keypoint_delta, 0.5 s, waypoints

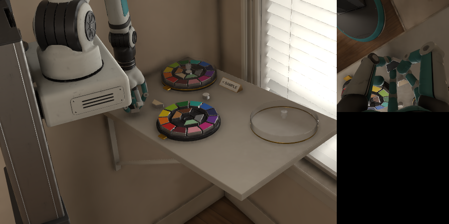R -195 919 1526, 0 100 1, 70 0 71, 22, tips 0 -19 146, 26 -9 108, 11 16 147, -11 16 147, -25 -9 108. Base. Camera 956, -4 53 85, 100 8 0

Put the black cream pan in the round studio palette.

R580471483510500510491500487t500512494i500500501m496491495r503491496l500500501 B500500500
